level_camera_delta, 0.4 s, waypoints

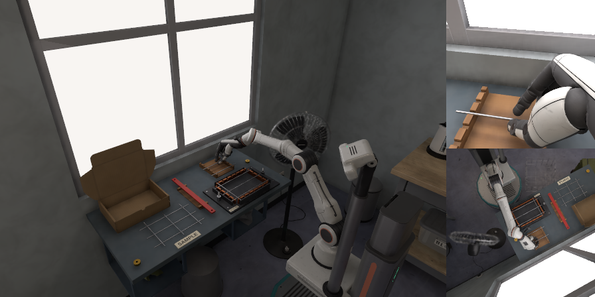R -32 1059 1634, -49 83 -27, -55 -6 83, 0, tips 22 52 177, 23 81 178, 9 62 105, -14 57 94, -30 55 84. Base. Camera 1101, 0 51 86, 100 0 0

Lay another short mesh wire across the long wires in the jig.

R500510500500500500500t500501500i500499500m500500500r500500499l500500500
